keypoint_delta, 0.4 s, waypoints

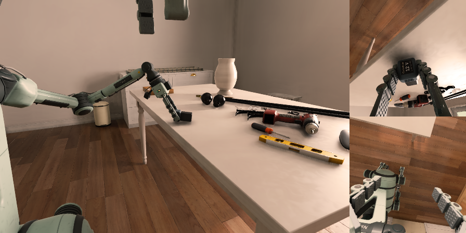R -21 -38 282, 0 100 0, 37 0 -93, 116. L 2 252 855, 49 87 -8, 14 1 99, 42. Camera 286, -1 29 96, 100 2 0

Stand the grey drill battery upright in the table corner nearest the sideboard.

R500500500 L526448469469517480490502498
